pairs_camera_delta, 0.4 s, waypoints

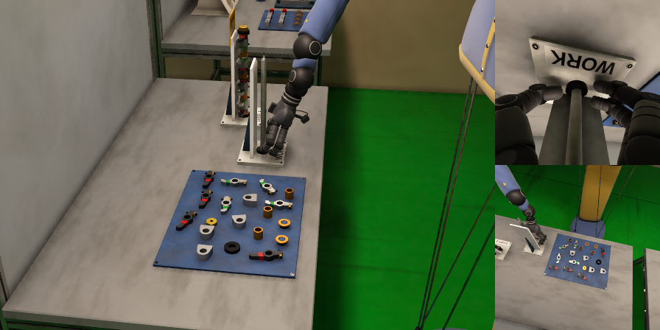R 62 -58 2070, -40 79 46, 1 51 -86, 46, tips 0 -35 159, 15 34 160, -15 33 160. Base. Camera 1022, 0 -86 -51

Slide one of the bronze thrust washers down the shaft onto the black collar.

position x=+43 y=-11 z=-25 rotation rx=+0.0 ry=-0.1 rz=+0.1 grip=-5 thumb thumb_x=+0 thumb_y=+2 thumb_z=+0 index index_x=+0 index_y=-3 index_z=+0 middle middle_x=+0 middle_y=-2 middle_z=+1 | base forward=+0 left=+0 turn_left=+0.1
